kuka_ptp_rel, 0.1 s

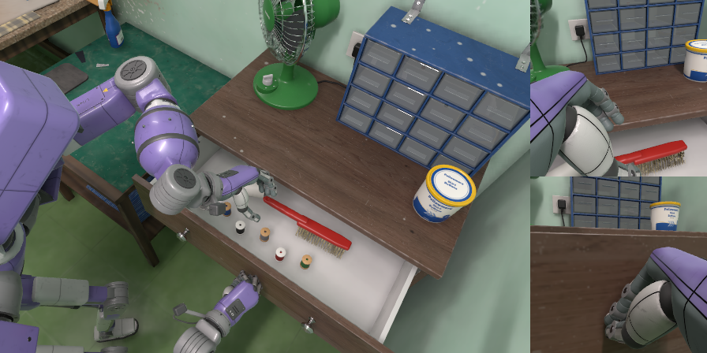R joints 51 38 -41 110 -144 21 -139, 535 -17 63, 26 71 -65, 85 15 50, 0, tips 14 36 125, 21 44 123, 5 42 121, -12 51 122. L joints 138 28 -91 112 -128 102 -43, 582 55 300, 49 -22 -84, -62 -76 -16, 52, tips 15 -14 125, 21 -80 125, 4 -80 126, -13 -81 122. Torso joints 353. Camera 470 -320 982, 16 54 -83, 98 -18 7

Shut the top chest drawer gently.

R: PTP_REL {A1 1.16, A2 -1.33, A3 -0.54, A4 -1.48, A5 -0.04, A6 0.22, A7 -0.25}
R: SET_index({index_x 1.1, index_y 0.5, index_z 0.3})
L: GRIP(51.9)
